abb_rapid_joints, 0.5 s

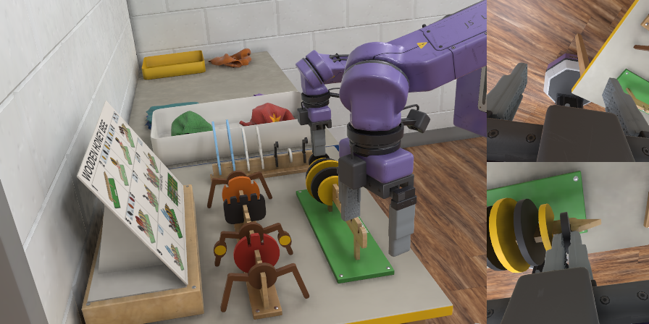R joints 147 117 35 132 -59 -131 91, 333 -399 140, -1 1 -100, -31 -95 0, 9. L joints 136 6 26 72 1 -84 48, 590 140 288, 0 0 -100, 0 -100 0, 94. Torso joints 715. Base. Camera 982 625 688, -36 -83 -42, -90 43 -10
T_ROB_R: MoveAbsJ [146.8,117.2,34.7,132.2,-59.4,-131.4,90.9], vmax, fine, tool0;
T_ROB_R: g_MoveTo 8.5;
T_ROB_L: MoveAbsJ [136.5,5.7,26.1,71.7,1.2,-83.7,48.2], vmax, fine, tool0;
T_ROB_L: g_MoveTo 94.0;
Set_torso [714.6];
Set_base [0.0,0.0,0.0];

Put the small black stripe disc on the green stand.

T_ROB_R: MoveAbsJ [147.7,119.7,30.4,131.2,-65.6,-128.4,87.4], vmax, fine, tool0;
T_ROB_R: g_MoveTo 0.3;
T_ROB_L: MoveAbsJ [136.2,5.5,26.1,71.3,1.3,-83.9,48.3], vmax, fine, tool0;
Set_base [0.1,0.0,0.0];
